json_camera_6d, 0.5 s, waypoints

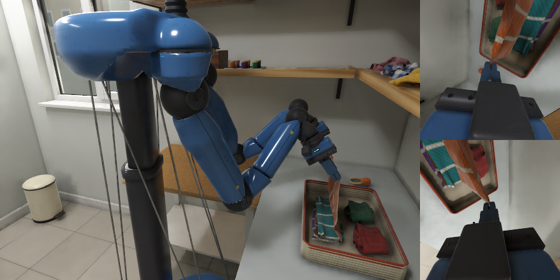R 409 117 822, 55 84 -3, 73 -50 -47, 2. L 492 47 1045, 60 79 10, -73 50 46, 3. Base. Camera 1460, -2 -94 -35
{"right": {"position": [0.409, 0.117, 0.822], "rotation": [0.407, -0.236, 0.882, 0.730, -0.497, -0.469], "gripper": 0.002}, "left": {"position": [0.492, 0.047, 1.045], "rotation": [-0.320, 0.348, -0.881, -0.733, 0.499, 0.463], "gripper": 0.003}, "base": [0.000, 0.000, 0.000]}

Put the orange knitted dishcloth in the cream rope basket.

{"right": {"position": [0.370, 0.184, 0.865], "rotation": [0.365, -0.272, 0.891, 0.820, -0.359, -0.446], "gripper": 0.000}, "left": {"position": [0.453, 0.111, 1.088], "rotation": [-0.319, 0.365, -0.875, -0.821, 0.355, 0.448], "gripper": 0.005}, "base": [0.000, 0.000, 0.000]}
